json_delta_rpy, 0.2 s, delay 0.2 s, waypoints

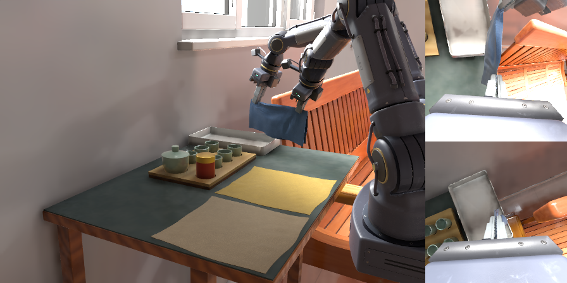R 601 -333 164, 40 -12 -91, -31 -95 -1, 3. L 420 -269 162, 35 -52 -78, -27 -86 44, 2. Base. Camera 31 1024 411, 47 -84 -27, -87 -49 0

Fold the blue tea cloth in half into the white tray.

{"right": {"position": {"x": 21.5, "y": 0.4, "z": -0.3}, "rotation": {"roll": -0.2, "pitch": -0.3, "yaw": 4.0}, "grip": 0.05}, "left": {"position": {"x": 18.5, "y": -12.0, "z": -1.2}, "rotation": {"roll": -2.1, "pitch": 0.5, "yaw": 4.0}, "grip": 0.01}, "base": {"forward": 0.6, "left": -0.5, "turn_left": 0.0}}
